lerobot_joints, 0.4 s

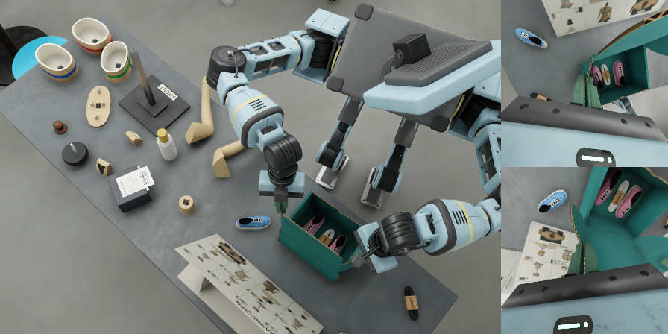R joints 154 35 -97 94 -78 81 38, 599 -141 227, 27 15 -95, -36 93 4, 4. L joints 143 23 -84 74 100 -86 10, 646 86 225, 19 -25 -95, -68 -73 5, 2. Torso joints 220. Base. Camera 1027 2 1456, -37 -20 -91, -44 90 -2
{"right_j1.pos": 153.9, "right_j2.pos": 34.8, "right_j3.pos": -97.2, "right_j4.pos": 93.5, "right_j5.pos": -77.6, "right_j6.pos": 80.7, "right_j7.pos": 38.0, "right_grip.pos": 4, "left_j1.pos": 142.8, "left_j2.pos": 23.2, "left_j3.pos": -84.3, "left_j4.pos": 73.9, "left_j5.pos": 99.9, "left_j6.pos": -86.4, "left_j7.pos": 9.9, "left_grip.pos": 2, "t1.pos": 220.1, "forward.pos": 0.0, "left.pos": 0.0, "turn_left.pos": 0.0}

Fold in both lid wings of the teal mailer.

{"right_j1.pos": 154.4, "right_j2.pos": 28.2, "right_j3.pos": -97.2, "right_j4.pos": 92.7, "right_j5.pos": -81.3, "right_j6.pos": 87.3, "right_j7.pos": 70.3, "right_grip.pos": 6, "left_j1.pos": 146.1, "left_j2.pos": 20.1, "left_j3.pos": -88.2, "left_j4.pos": 77.8, "left_j5.pos": 96.0, "left_j6.pos": -88.6, "left_j7.pos": 42.9, "left_grip.pos": 5, "t1.pos": 219.8, "forward.pos": -0.2, "left.pos": -0.2, "turn_left.pos": 0.0}
